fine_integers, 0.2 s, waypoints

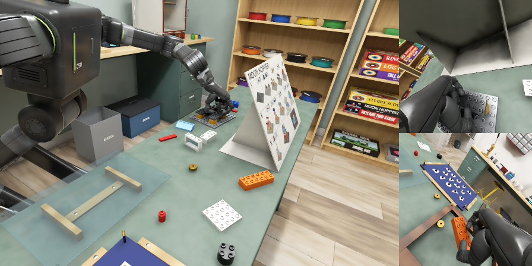R 99 -701 838, 0 -1 -100, 96 -28 0, 16, tips 17 25 107, 18 67 108, 6 45 65, -10 42 58, -22 41 52. L 571 96 789, 0 0 -100, -99 -10 0, 18, tips 17 -23 106, 17 -69 107, 6 -43 72, -10 -40 64, -21 -39 58. Base. Camera 492 -760 1173, 1 87 -49, 100 3 8
9855,-70119,83763,25026,18865,-118,1563,1736,2519,10691,1758,6699,10792,606,4464,6493,-978,4163,5767,-2175,4101,5223,57108,9580,78895,23304,-20993,19,1790,1688,-2319,10604,1726,-6871,10702,645,-4347,7192,-1022,-4045,6398,-2104,-3876,5804,0,0,0

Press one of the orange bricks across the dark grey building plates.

13277,-64092,86735,23587,20689,45,23,1723,2751,10565,1761,6252,10668,607,4440,6511,-998,4102,5827,-2124,4062,5226,57565,10486,81215,23654,-20573,23,1186,1685,-2746,10470,1726,-6571,10602,644,-4347,6892,-1022,-4045,6097,-2104,-3876,5604,6,-2,-2
